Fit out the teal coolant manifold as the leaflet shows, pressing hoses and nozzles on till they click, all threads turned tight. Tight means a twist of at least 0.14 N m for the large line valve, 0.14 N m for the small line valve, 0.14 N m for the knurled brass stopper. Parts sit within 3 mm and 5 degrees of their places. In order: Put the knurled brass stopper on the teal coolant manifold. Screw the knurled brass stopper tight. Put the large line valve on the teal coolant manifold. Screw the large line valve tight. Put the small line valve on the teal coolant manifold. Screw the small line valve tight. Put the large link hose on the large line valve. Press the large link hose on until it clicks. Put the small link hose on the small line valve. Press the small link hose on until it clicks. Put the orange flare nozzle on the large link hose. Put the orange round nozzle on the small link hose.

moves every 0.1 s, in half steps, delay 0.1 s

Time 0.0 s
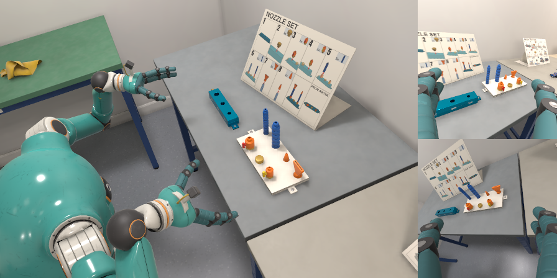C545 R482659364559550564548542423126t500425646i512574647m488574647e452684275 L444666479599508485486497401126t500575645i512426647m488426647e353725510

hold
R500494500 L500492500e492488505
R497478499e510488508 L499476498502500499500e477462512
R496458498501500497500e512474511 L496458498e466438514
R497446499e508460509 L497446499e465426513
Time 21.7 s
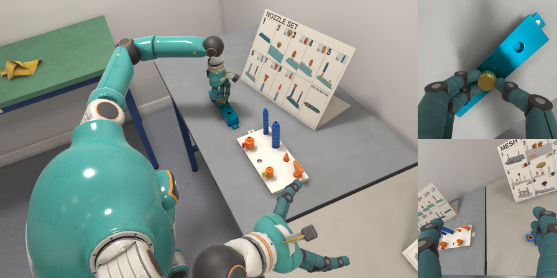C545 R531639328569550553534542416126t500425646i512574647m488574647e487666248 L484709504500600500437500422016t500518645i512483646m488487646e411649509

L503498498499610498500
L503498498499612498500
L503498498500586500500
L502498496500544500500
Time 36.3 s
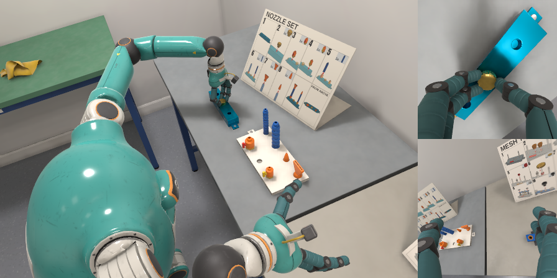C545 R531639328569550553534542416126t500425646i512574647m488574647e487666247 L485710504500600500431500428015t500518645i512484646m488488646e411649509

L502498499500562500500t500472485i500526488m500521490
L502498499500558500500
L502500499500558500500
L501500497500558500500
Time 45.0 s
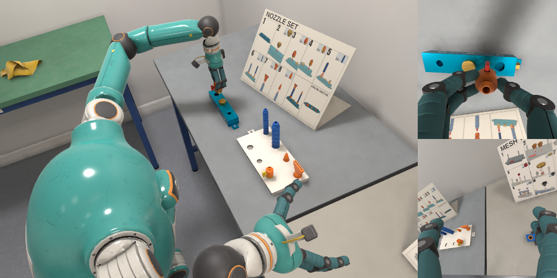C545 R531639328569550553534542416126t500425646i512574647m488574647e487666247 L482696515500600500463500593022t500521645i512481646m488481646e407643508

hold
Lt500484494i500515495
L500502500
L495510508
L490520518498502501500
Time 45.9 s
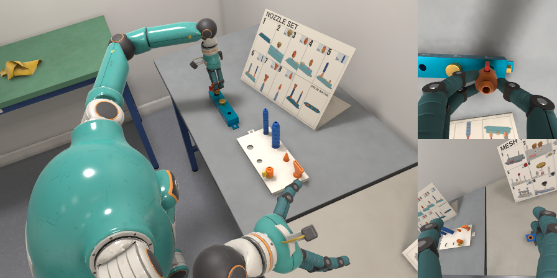C545 R531639328569550553534542416126t500425646i512574647m488574647e487666247 L479701519499600499464501593022t500520645i512481646m488481646e406644509

L500514500
L500514500
hold
L502506499502500499500t500482493i500516494m500514495
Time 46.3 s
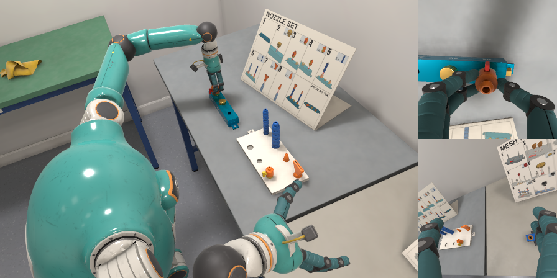C545 R531639328569550553534542416126t500425646i512574647m488574647e487666247 L479704519500600499464501593022t500520645i512481646m488481646e406645509

Lt500479491i500518493m500516494
L501506502502500499500
Li500518493
hold
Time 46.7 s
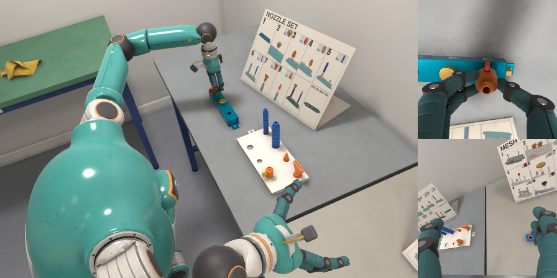C545 R531639328569550553534542416126t500425646i512574647m488574647e487666247 L479705519500600500464500593022t500520645i512481646m488482646e406645509

L501506502500502500500
L503506501500536500500
L502504499501578502500
L502504499501602502500
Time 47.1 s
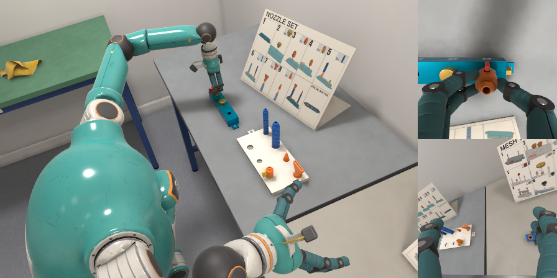C545 R531639328569550553534542416126t500425646i512574647m488574647e487666247 L479705519500600500474500597022t500520645i512481646m488482646e405645509

L502504499500608500500e500498500
L502504499500610500500
L502504499502610499500
L502504499502610499500
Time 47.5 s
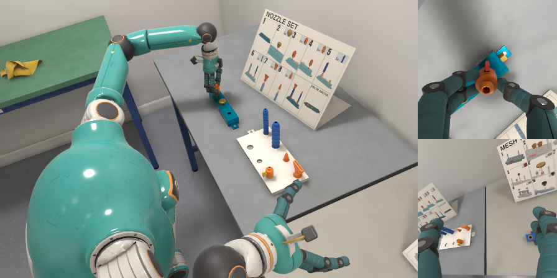C545 R531639328569550553534542416126t500425646i512574647m488574647e487666248 L479705519500600500549500587022t500520645i512481646m488482646e406645509

L502504499500610500500
L502504499501610502500
L501504497500610500500
L499504498502610499500
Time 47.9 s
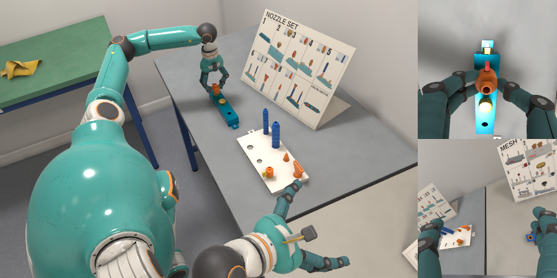C545 R531639328569550553534542416126t500425646i512574647m488574647e487666248 L479705518500600500599500516022t500520645i512481646m488482646e406646509

L499504498502610499500
L500504500500610500500e497496499
L500502500500610500500
L500502500500610500500
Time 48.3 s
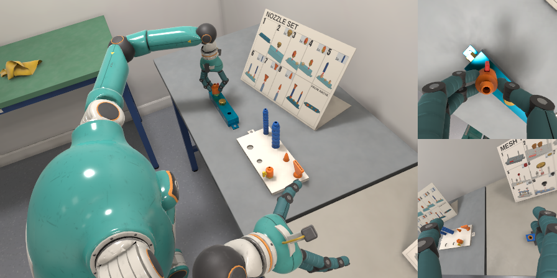C545 R531639328569550553534542416126t500425646i512574647m488574647e487666248 L479705518500600500586500448022t500520645i512481646m488482646e405645509

L500502500500610500500
L500502500500610500500
L500502500500608500500
L500502500500608500500
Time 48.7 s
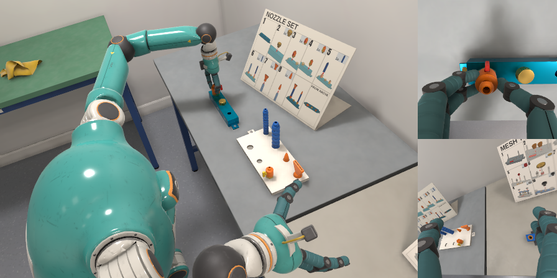C545 R531639328569550553534542416126t500425646i512574647m488574647e487666248 L479705518500600500511500401022t500520645i512481646m488482646e405646509

L500502500500608500500
L501502502500610500500
L501502502500610500500
L501502502500608500500e497496499
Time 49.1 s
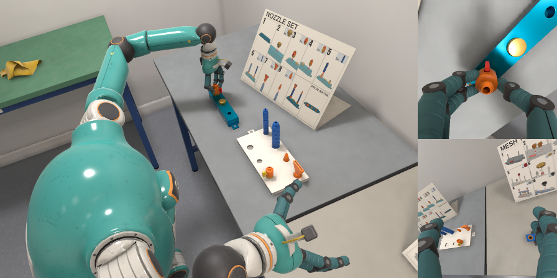C545 R531639328569550553534542416126t500425646i512574647m488574647e487666248 L479705518500600500444500417022t500520645i512481646m488482646e405646509

L501500502500606500500
L501500502500572500500
L502500499500530500500
hold
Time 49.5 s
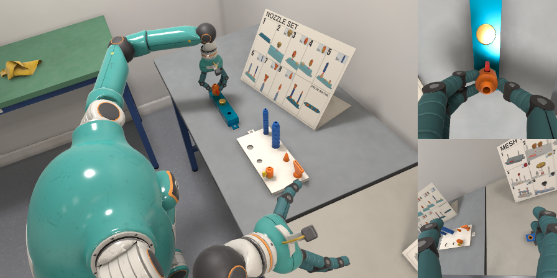C545 R531639328569550553534542416126t500425646i512574647m488574647e487666248 L479705519500600500404500472022t500520645i512481646m488482646e405646509

hold
Lt500487495i500511496m500510497
L500496500t500498500i500502500m500502500
L500478500t500501500i500499500m500499500
L500462500500494500500t500502500i500498500m500498500
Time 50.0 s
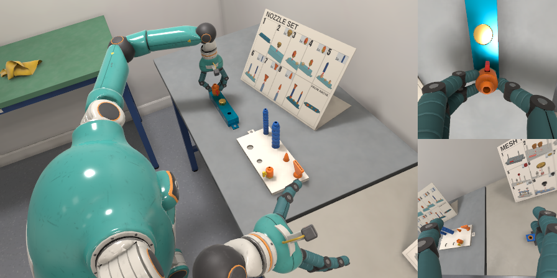C545 R531639328569550553534542416126t500425646i512574647m488574647e487666248 L479704519500600500403500475024t500522645i512480647m488481646e405646509

L500468500500458500500t500503499i500497499m500497499
L499492498500422500500t500504500i500494500m500494500
L499502498500404500500t500504500m500494500
L500502500500400500500t500503501m500495501
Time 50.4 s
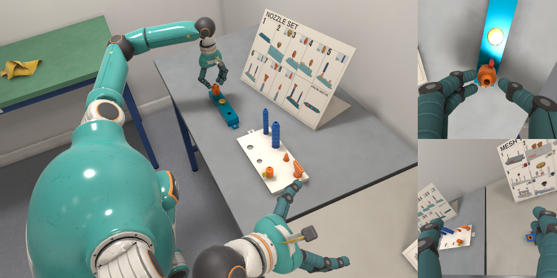C545 R531639328569550553534542416126t500425646i512574647m488574647e487666248 L479699518500600500426500433032t500525645i512476646m488476646e405645509

L500500500498400501500
L501500497498400501500i500499500
L501500497500400500500t500501500
L502500499500400500500e502492499
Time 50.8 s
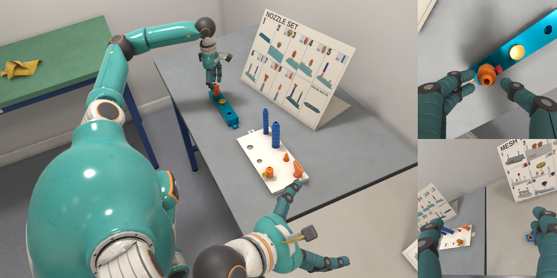C545 R531639328569550553534542416126t500425646i512574647m488574647e487666248 L479699518500600500481500402036t500527646i512474646m488474647e405645509

L500500500500400500500
L500500500500400500500
L500502500500400500500
L503500501500400500500
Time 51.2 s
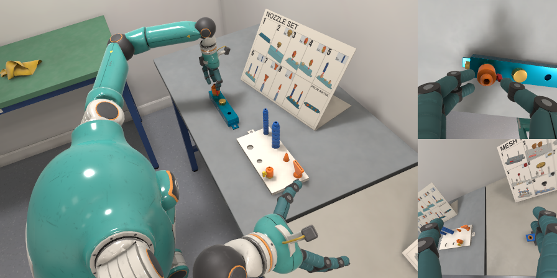C545 R531639328569550553534542416126t500425646i512574647m488574647e487666247 L479699518500600500560500420037t500528646i512474646m488474647e405644509

L503500501500400500500
L502500499500400500500
L500500500500400500500
L501500502499400498500
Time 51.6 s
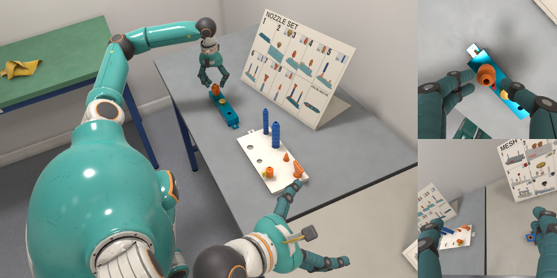C545 R531639328569550553534542416126t500425646i512574647m488574647e487666248 L479699518500600500596500473037t500528646i512474646m488474647e406644509

L501500502499400498500
L501504502500406500500
L500522500500442500500
L500538500500478500500
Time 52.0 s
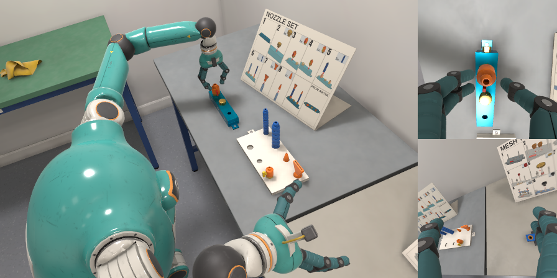C545 R531639328569550553534542416126t500425646i512574647m488574647e487666248 L480700518500600500591500541037t500528646i512474646m488474647e406644509

L500528500
L500510500
hold
hold
Lt500496500i500503500m500504500
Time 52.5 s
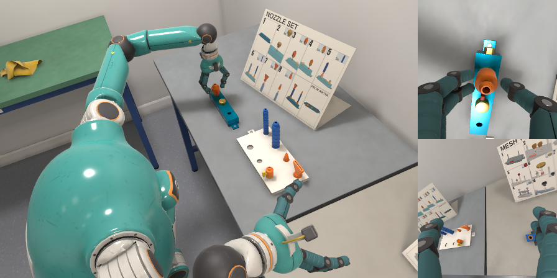C545 R531639328569550553534542416126t500425646i512574647m488574647e487666247 L479705518500600500590500544037t500528646i512474646m488474647e406645509

Lt500495500i500504500m500505500
Lt500495500m500505500
Lt500495500i500504500m500505500
Lt500495500i500504500m500505500
Lt500495500i500504500m500505500
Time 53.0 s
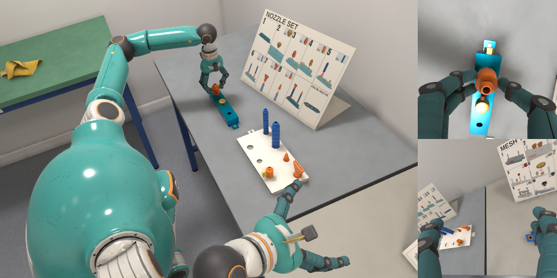C545 R531639328569550553534542416126t500425646i512574647m488574647e487666247 L479705518500600500590500544027t500522646i512478646m488479647e405645509

Lt500499499i500500501m500501499
Lt500490496i500506498m500507497
Lt500482492i500513495m500513495
Lt500476489i500518493m500518493
L500498500500506500500t500477490
L500498500500542500500e504494500
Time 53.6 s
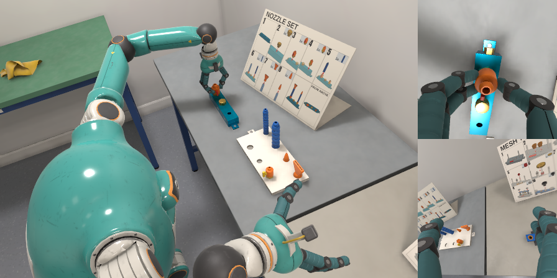C545 R531639328569550553534542416126t500425646i512574647m488574647e487666247 L480705518500600500590500544022t500520645i512480646m488482646e406646509

L499498498500580500500
L499498498500596500500
L499498498500600500500
L497498499500602500500
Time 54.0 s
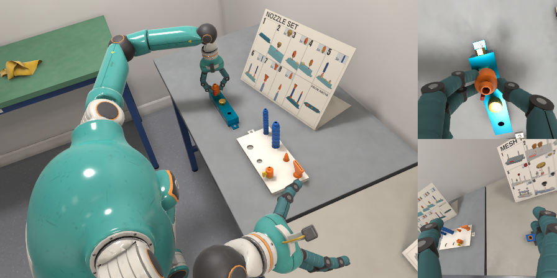C545 R531639328569550553534542416126t500425646i512574647m488574647e487666247 L479705518500600500600500498022t500520645i512480646m488482646e406645509

L498498501502600499500
L498498501502600499500
L498498501502602499500
L498498501500600500500
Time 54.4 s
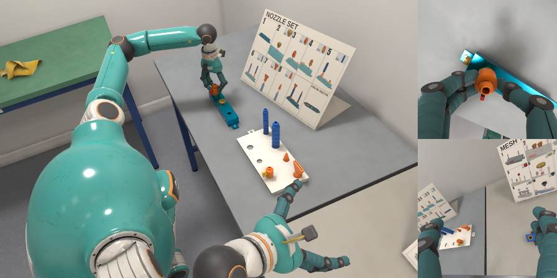C545 R531639328569550553534542416126t500425646i512574647m488574647e487666247 L479705518500600500565500424022t500520645i512480646m488482646e405646509

L499498503500600500500
L499498503500602500500e500496500
L499498503502602499500
L499498503502600499500
